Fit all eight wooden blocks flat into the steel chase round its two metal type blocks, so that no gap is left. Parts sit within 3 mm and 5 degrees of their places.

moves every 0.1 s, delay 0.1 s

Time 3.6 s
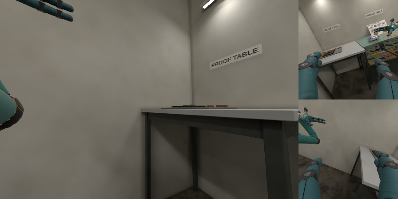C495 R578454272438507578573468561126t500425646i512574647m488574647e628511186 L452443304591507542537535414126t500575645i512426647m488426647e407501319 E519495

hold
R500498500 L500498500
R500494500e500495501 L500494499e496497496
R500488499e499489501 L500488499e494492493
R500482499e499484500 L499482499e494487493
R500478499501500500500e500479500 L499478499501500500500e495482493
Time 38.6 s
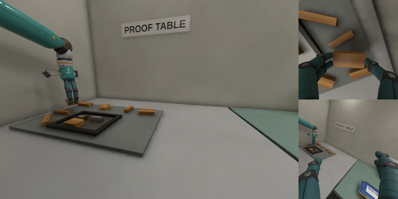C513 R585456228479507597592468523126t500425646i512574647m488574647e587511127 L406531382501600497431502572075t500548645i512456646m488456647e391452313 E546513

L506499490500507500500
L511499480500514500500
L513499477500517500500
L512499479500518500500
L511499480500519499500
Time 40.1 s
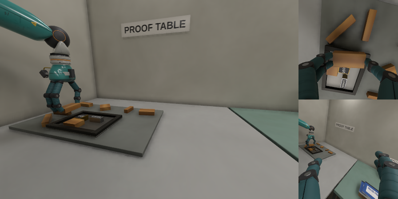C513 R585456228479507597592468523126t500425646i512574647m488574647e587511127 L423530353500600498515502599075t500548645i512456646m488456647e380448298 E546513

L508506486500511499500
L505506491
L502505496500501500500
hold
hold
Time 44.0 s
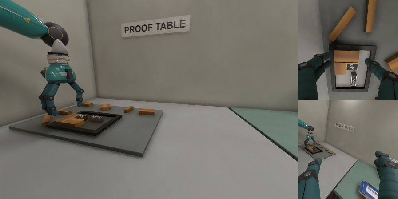C513 R585456228479507597592468523126t500425646i512574647m488574647e587511127 L425529350499600501530499596077t500547646i512453646m488453647e378447295 E546513

L489497549511502504500i500512500m500512500
L488501551512502504500t500497500i500511500m500511500
L489503550512502504500t500491500i500505500m500505500
L489503548512502504500t500495500i500504500m500504500
L490503543510502503500t500495500i500502500m500502500
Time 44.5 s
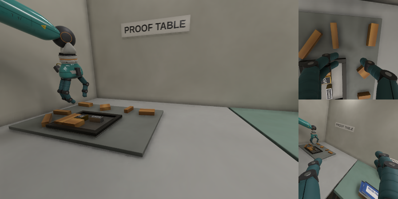C513 R585456228479507597592468523126t500425646i512574647m488574647e587511127 L419527376493598521533483593050t500536646i512469647m488469647e384448304 E546513

L491502537508502502500
L493502529506501502500t500494499i500504499m500505499
L495501521504500502500t500498500i500501500m500502500
L497500513i500499500m500499500
L499500507
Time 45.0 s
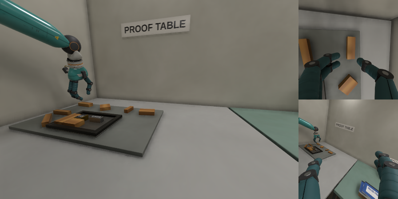C513 R585456228479507597592468523126t500425646i512574647m488574647e587511127 L415528395490594533536473589040t500530645i512472646m488473646e390451311 E546513

L500500503501500500500i500499500
L500500501
hold
hold
L498505505493500499500
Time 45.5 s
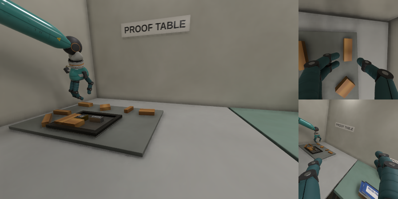C513 R585456228479507597592468523126t500425646i512574647m488574647e587511127 L415528397490593534536472589042t500530646i512471646m488471646e390451312 E546513

L497509510486500497500
L498511512484500496500
L498510510484500496500
L498510508484500497500e537517527
L498511507485500497500
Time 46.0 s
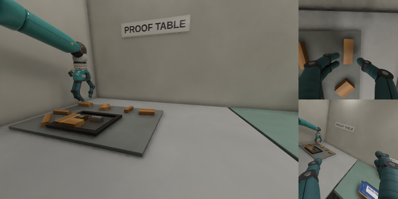C513 R585456228479507597592468523126t500425646i512574647m488574647e587511127 L413533401495599509535493593042t500530646i512471646m488471646e401457322 E546513

L500512505490500498500
L499516502495500499500
L499512501
L499509500
L499505500
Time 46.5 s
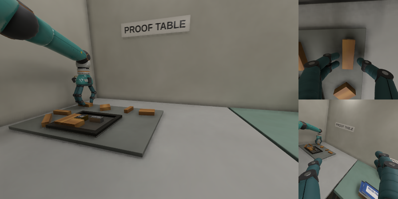C513 R585456228479507597592468523126t500425646i512574647m488574647e587511127 L413540402498600496535505593042t500530646i512471646m488471646e415467331 E546513

hold
hold
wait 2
Lt500495500i500505500m500505500
hold
L500499500t500495500
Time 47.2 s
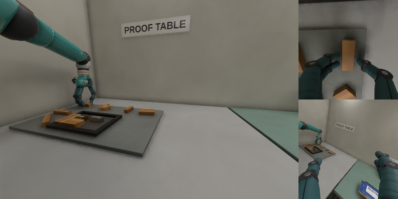C513 R585456228479507597592468523126t500425646i512574647m488574647e587511127 L413541402498600496535505593036t500527646i512474646m488474646e414467331 E546513

Lt500495500i500504500m500505500
Lt500495500i500504500m500505500
Lt500495500i500504500
Lt500498500i500504500m500505500
Lt500497499i500501500m500502500
Lt500493498i500504499m500504499
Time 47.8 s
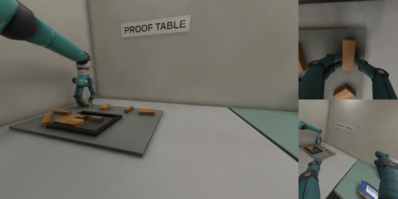C513 R585456228479507597592468523126t500425646i512574647m488574647e587511127 L413540402498600496535505593027t500522646i512478647m488479647e414467331 E546513

Lt500489496i500506498m500507498
Li500507497m500507497
Lt500489496i500508497m500509497
L500497500t500490497i500508498
L500491500
L500485500
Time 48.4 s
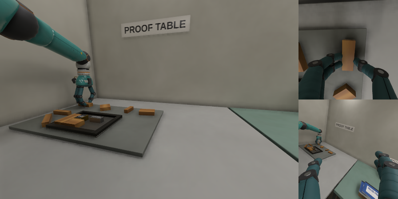C513 R585456228479507597592468523126t500425646i512574647m488574647e587511127 L413539402498600496535505593025t500521645i512479646m488479646e414466331 E546513

L501481498
L503482496
L505487494499500500500
L504493494
hold
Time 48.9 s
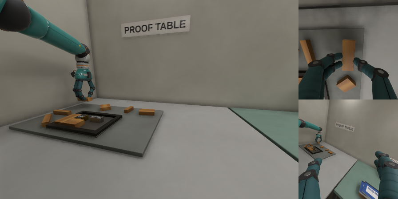C513 R585456228479507597592468523126t500425646i512574647m488574647e587511127 L414532401498600496535505593025t500521645i512479646m488479646e412462329 E546513

hold
hold
L508500489500506500500
L516499477500511500500
L519498472501515499500
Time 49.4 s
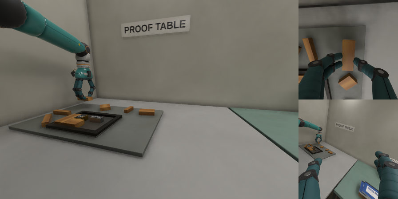C513 R585456228479507597592468523126t500425646i512574647m488574647e587511127 L417531396497600495541505591025t500521645i512479646m488479646e406457325 E546513

L520499471500517499500
L519499472499518499500
L518500474499518499500
L518500475500518499500
L517499476500518500500
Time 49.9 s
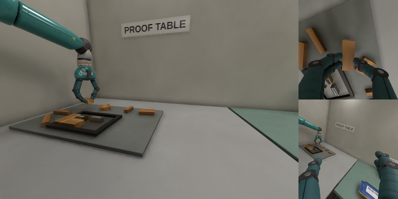C513 R585456228479507597592468523126t500425646i512574647m488574647e587511127 L426531383497600496565505576025t500521645i512479646m488479646e397453319 E546513

L516499476500518500500
L516499477499518499500
L516499477499518499500
L516500477499518500500
L515500478500518500500
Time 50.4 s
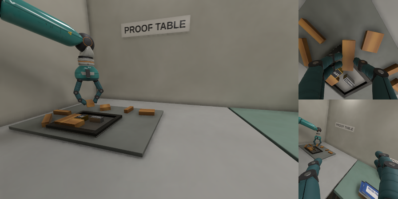C513 R585456228479507597592468523126t500425646i512574647m488574647e587511127 L436530368497600497589504546025t500521645i512479646m488479646e392451314 E546513

L516499478500518499500
L516499477499518499500
L516500476499518500500
L517500476500518500500
L517499475500518500500
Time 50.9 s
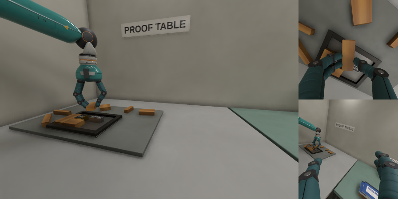C513 R585456228479507597592468523126t500425646i512574647m488574647e587511127 L445530356497600498599504513025t500521645i512479646m488479646e390450312 E546513

L518499474499518500500
L519500473499518500500
L519501473499517500500
L517502475499515499500
L514504480500511499500
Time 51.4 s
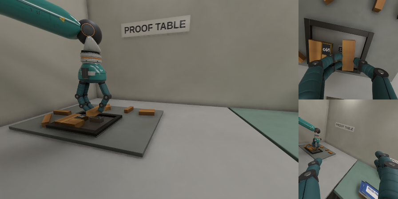C513 R585456228479507597592468523126t500425646i512574647m488574647e587511127 L453530343496600498599504483025t500521645i512479646m488479646e391450312 E546513

L509506486500507500500
L505506492
L502505497
hold
hold
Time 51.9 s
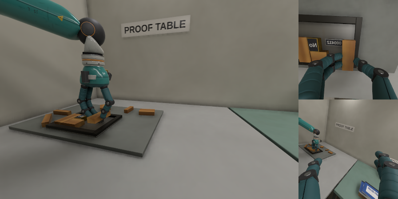C513 R585456228479507597592468523126t500425646i512574647m488574647e587511127 L458532336496600499596503472025t500521645i512479646m488479646e392451314 E546513

hold
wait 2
L500502500501501500500
L501504500502501500500
L501505500
L500506500
